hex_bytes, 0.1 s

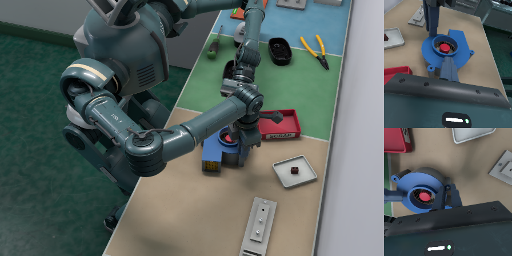R 126 991 771, 0 100 0, 31 0 -95, 14. L 102 992 890, -28 46 -84, -95 1 32, 0. Base. Camera 1062, -2 76 65, 100 2 0

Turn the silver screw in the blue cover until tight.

8018028057FF802A30FF3800800800800800800FFF800800800
